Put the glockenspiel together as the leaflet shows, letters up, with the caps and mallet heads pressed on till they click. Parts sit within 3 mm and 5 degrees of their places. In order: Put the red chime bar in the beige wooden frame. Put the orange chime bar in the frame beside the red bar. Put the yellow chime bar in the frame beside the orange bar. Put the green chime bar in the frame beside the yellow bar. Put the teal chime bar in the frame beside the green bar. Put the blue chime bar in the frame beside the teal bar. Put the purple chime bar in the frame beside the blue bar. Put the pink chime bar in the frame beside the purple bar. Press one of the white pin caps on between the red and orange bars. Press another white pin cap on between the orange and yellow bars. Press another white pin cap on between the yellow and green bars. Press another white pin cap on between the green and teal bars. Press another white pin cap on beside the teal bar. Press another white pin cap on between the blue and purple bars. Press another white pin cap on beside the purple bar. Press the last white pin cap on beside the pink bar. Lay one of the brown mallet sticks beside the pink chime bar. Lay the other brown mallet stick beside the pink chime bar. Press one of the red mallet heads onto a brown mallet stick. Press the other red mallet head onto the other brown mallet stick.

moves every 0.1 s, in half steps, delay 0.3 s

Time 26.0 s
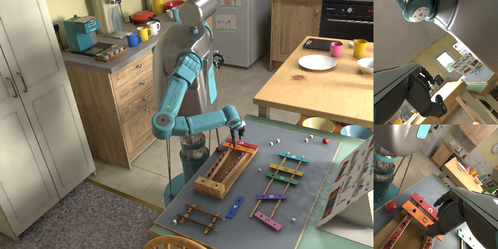C533 R539749601500600500551500586051t515504626i518592627m505549602e460696562 L536728760550564442458577549019t516477606i517429608m507456574e445702768

hold
R502500498500504500500t500505501i500496501
R507500495500512500500t500511501i500490501
R515502490500524500500t500514501i500488501
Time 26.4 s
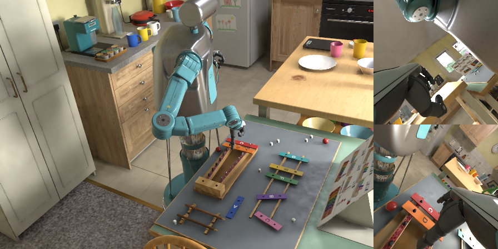C533 R539749601500600500551500586071t515488623i515605624m506543577e460696562 L536728760550564442458577549019t516477606i517429608m507456574e445702768

R522504483500542500500t500512497i500491499
R531504476500558500500t500511491i500491491
R537506471500568500500t501513483i500489484
R540506469500574498500i501490484
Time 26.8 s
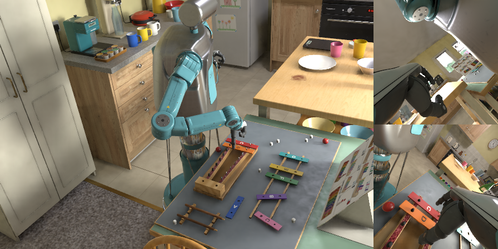C533 R540750599500600500559500581055t515498624i515593626m506544574e460697562 L536728760550564442458577549019t516477606i517429608m507456574e445702768

R542506468500578498500t500511491i501491491
R542506468498578500500t499502499i500501501e515566538
R542506468498578500500t500504498i500498498m500499498
R542506468500578500500t500503499i500499498m500499500
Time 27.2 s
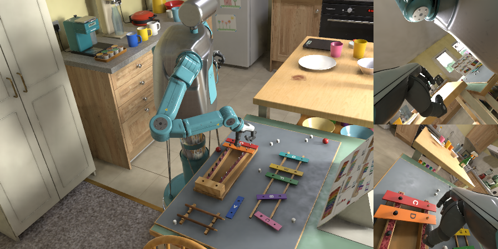C533 R548751593500600500590500544032t517514610i516579611m506544574e457703567 L536728760550564442458576549019t516477606i517429608m507456574e445702768

R542506468500578500500t501504499
R542506468498578500500i501496500m500500501
R542506468498578500500t500499500i500497500
R542506468498578500500i500498500
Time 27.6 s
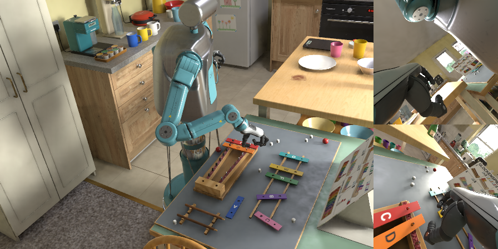C533 R557752587500600501599500488024t516520607i516575608m506543573e463717575 L536728760550564442458576549019t516477606i517429608m507456574e445702768

R542508468498578500500i500499500
R543508470498576500500t501503499i501495499m500500498
R542506468498576500500t500501500i500499500m500501500
R542506468500578502500t500504499i500497499m500500499
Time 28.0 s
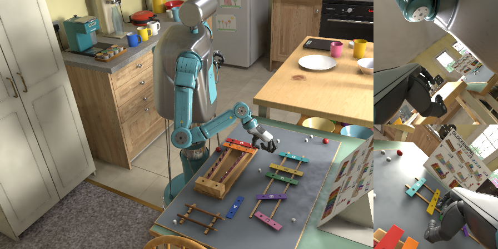C533 R566753580500600501576500436022t516521607i517572608m506543574e479730585 L536728760550564442458576549019t516477606i517429608m507456574e445702768

R543508470500578502500t500501500i500502500m500500501
R543508470498576502500
R542506468498576500500
R539506471498572500500
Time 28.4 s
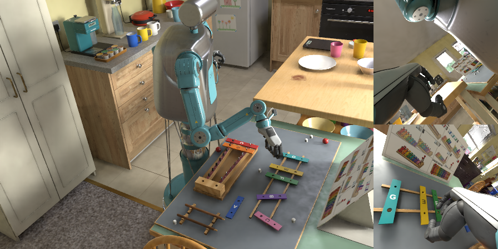C533 R575755573501600501529500404019t516523606i517570607m506544574e500735595 L536728760550564442458576549019t516477606i517429608m507456574e445702768

R533506474500564500500
R526504481500550500500
R519502488500534500500
R511502493498518500500
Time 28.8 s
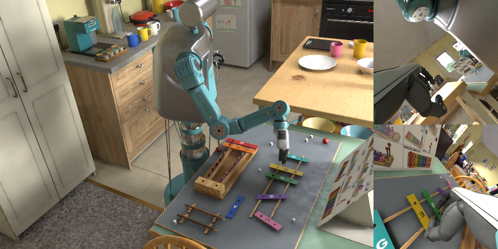C533 R584756566500600500473500404019t517523606i517571607m506543574e522730603 L536728760550564442458576549019t516477606i517429608m507456574e445702768

R504500498
R500500500500500500500
hold
hold
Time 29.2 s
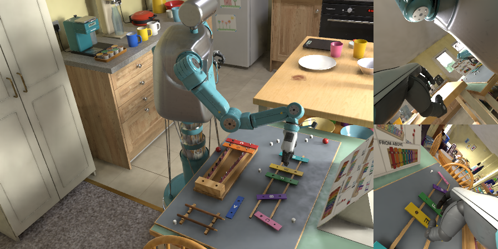C533 R589757563500600500448500415019t517523606i517571607m506543574e533724605 L536728760550564442458577549019t516477606i517429608m507456574e445702768

R498510498
R498522498
R498538500
R498546500
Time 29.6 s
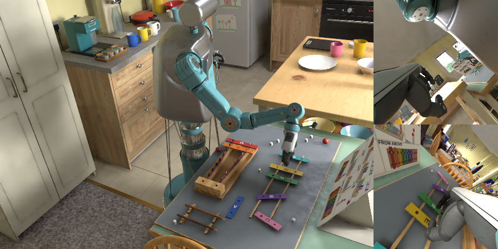C533 R589757563500600500448500415019t517523606i517571607m506543574e533723605 L536728760550564442458577549019t516477606i517429608m507456574e445702768

R498544500
R500534500500502500500
R500522500
R500512500
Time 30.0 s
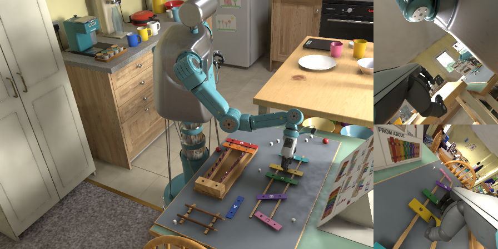C533 R588765563500600500448500415019t517523606i517571607m506543574e532725606 L536728760550564442458577549019t516477606i517429608m507456574e445702768

hold
hold
hold
Rt501505501i500496501
